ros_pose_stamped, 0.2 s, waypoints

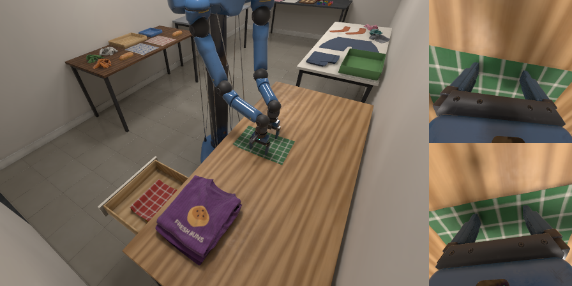R 569 -93 816, 0 0 -100, -88 -48 0, 93. L 487 58 815, 0 0 -100, 88 48 0, 91. Base. Camera 1310 -771 1798, -65 33 -68, 48 88 -4
right_pose: {position: {x: 0.5686, y: -0.0926, z: 0.8163}, orientation: {x: -0.859, y: 0.511, z: 0.000, w: 0.001}}
right_gripper: {position: 0.0935}
left_pose: {position: {x: 0.4874, y: 0.0581, z: 0.8149}, orientation: {x: -0.509, y: -0.861, z: 0.000, w: 0.001}}
left_gripper: {position: 0.0906}
base: {forward: 0.0000, left: 0.0000, turn_left: 0.000}

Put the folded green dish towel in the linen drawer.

right_pose: {position: {x: 0.5687, y: -0.0926, z: 0.8129}, orientation: {x: -0.859, y: 0.511, z: 0.000, w: 0.001}}
left_pose: {position: {x: 0.4876, y: 0.0582, z: 0.8106}, orientation: {x: -0.509, y: -0.861, z: 0.000, w: 0.000}}
